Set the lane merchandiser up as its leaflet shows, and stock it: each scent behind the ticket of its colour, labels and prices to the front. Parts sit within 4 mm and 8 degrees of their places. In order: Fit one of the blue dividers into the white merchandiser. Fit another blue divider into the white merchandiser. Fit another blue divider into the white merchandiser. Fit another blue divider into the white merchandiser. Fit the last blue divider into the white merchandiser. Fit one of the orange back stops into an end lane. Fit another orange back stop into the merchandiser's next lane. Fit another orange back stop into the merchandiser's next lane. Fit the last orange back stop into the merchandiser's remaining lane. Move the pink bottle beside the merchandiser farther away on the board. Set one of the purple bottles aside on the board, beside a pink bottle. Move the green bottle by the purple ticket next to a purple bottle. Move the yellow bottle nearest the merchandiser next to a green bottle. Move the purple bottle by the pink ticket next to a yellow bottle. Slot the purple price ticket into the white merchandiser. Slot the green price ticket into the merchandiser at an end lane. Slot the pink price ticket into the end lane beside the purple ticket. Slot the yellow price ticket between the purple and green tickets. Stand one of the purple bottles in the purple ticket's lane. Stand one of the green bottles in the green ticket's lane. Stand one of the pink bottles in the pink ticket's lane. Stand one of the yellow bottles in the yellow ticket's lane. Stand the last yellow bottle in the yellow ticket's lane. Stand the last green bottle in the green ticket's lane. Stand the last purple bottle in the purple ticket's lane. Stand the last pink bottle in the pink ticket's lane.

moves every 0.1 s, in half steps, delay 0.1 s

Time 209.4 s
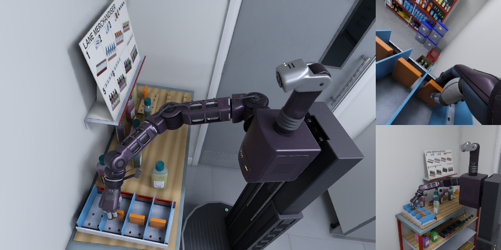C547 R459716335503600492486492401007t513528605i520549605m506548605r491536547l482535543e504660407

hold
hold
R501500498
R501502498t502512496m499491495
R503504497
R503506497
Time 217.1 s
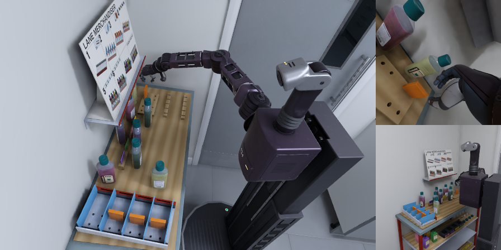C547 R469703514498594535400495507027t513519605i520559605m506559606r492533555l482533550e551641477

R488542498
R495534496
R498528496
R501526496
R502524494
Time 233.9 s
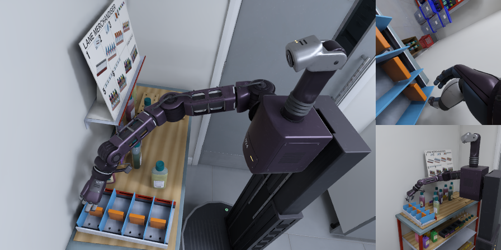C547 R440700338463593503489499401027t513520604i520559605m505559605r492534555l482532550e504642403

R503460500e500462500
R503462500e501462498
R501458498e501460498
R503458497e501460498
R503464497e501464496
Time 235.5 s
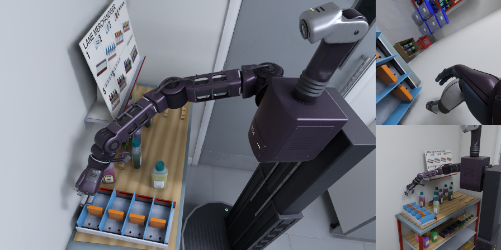C547 R440685338464593503486498401053t513506604i520573605m505572605r492534555l482532550e504626404

R505494512498520496500
R506496515497526495500
R503496518497530495500
R503494521497532495500
R502494523497534495500e497476516
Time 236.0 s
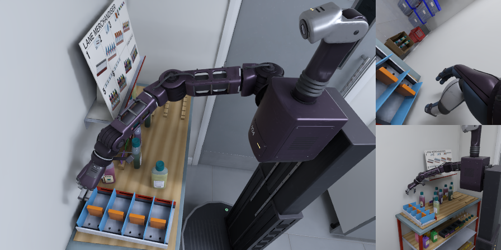C547 R441684343470595509464497407056t513505604i520573605m505573605r492534555l482532550e503622409

R504496524495534493500
R504496524495534493500
R505496522498534493500
R505494519498534493500
R503494521495534493500
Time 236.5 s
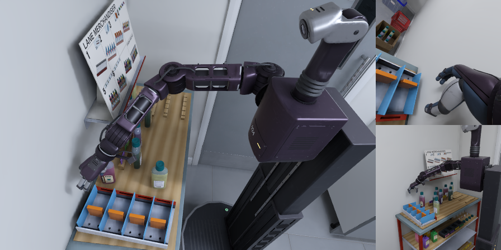C547 R442683350479597514437497422056t513504604i520573605m505573605r492534555l482532550e503619413

R502494523495534493500
R505494522497532495500
R505496522497532495500
R502498525497534495500
R501500527495534496500e501496508
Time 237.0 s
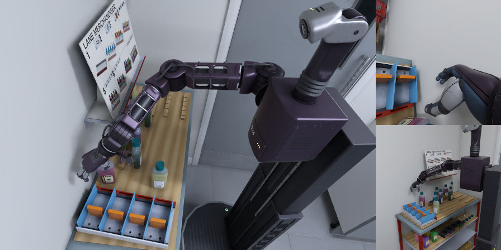C547 R442682356489598514416498445056t513504604i520573605m505573605r492534555l482532550e503619416

R501500527493532496500
R500500528493532496500
R500502531491534498500
R501504530493534499500
R501502530493532499500
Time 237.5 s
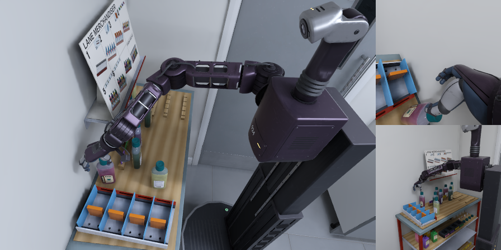C547 R442683364495599509403498474056t513504604i520573605m505573605r492534555l482532550e504620420

R500502531493532499500
R500502531491532498500
R500502531491532498500
R501504530493530499500
R502512523496526499500e502504504
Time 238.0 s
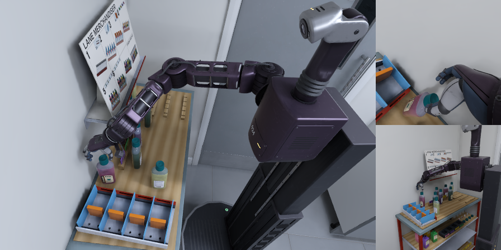C547 R442684373499600503400499504056t513504604i520573605m505573605r492534555l482532550e505622424

R502520517496518499500e500506500
R502526507498510499500
R502530501500504500500
R503530497
R503524497
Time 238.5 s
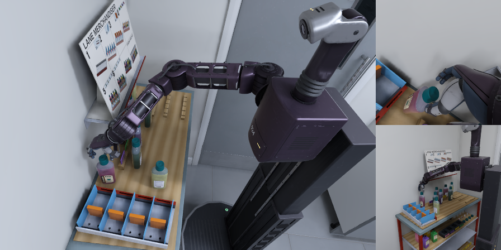C547 R442691376500600500401500516056t513504604i520573605m505573605r492534555l482532550e506626423

R501520498
R501514498
hold
R503500497
hold
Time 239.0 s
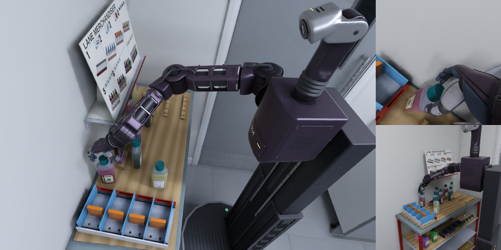C547 R441695376500600500401500516056t513504604i520573605m505573605r492534555l482532550e506628422

hold
R502498501t500507500i500494500m500495500
R503500503
Ri500494500m500495500
R503498500t500505500i500495500m500495500
Rt500504500i500495500m500495500
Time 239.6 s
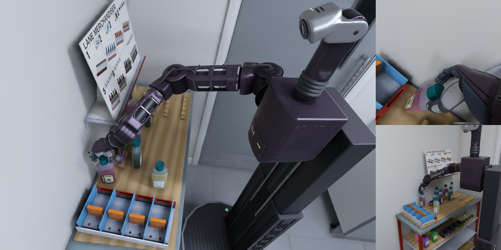C547 R442695377500600500401500516043t513511604i520567605m505568605r492534555l482532550e506628422

Rt500504500i500495500m500495500
Rt500504500i500495500m500495500
Rt500504500i500495500m500496500
Ri500496500m500496500
Rt500504500i500496500m500496500
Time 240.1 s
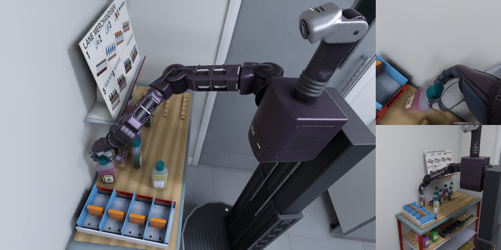C547 R442695377500600500401500516031t513516604i520560605m505560605r492534555l482532550e506628423

Rt500499500i500501500m500496500
R503496497t500501500i500499500m501500500
R504494498t500507499i499497499m500498499l500501499
R503490500t501513498i499494499m500496499r500500498l501500498
R503486500t501511498
R503482497m500495498r500500497l501500498
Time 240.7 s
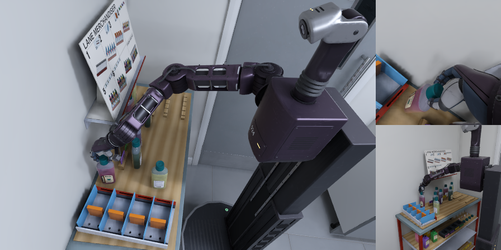C547 R442694377500600500401500516029t513518604i520559605m505559605r492534554l482533549e506627423

R503482497t501511498i499493499m500494498l501500498
R503484497t501513497i499493498m500493497r500500498
R504488498i499493498r500500498l500500498
Rt501515497i499491498m500492498r500500498l500500498
R501496498r500500498l500500498
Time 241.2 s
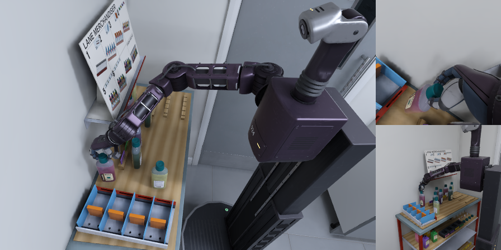C547 R442691377500600500401500516028t513518604i520558605m505558605r492533551l483533546e506625424

hold
Rt501516496r500501498l500501498
R504496498
R510496498500498500500
R515496497500496500500
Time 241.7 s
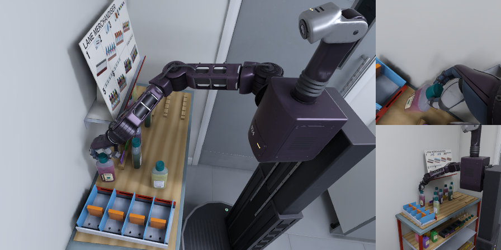C547 R442690377500600500401500515028t513518604i520558605m506558605r492534548l482534544e506625424

R524498496500494500500i499492498r499501499l500501499
R534498497500490500500
R545496496500486500500e507492529
R555496496500484500500e509490533
R561496496500480500500e512494536
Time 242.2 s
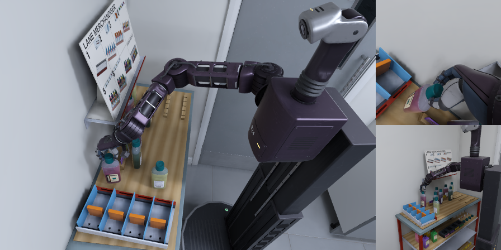C547 R450690376499600500400499506028t513518604i520558605m506558605r491535547l482535543e508624431

R561498496500478500500e513496537
R557498498500476500500
R548498501501476498500
R542498506501476498500
R538498508498476499500
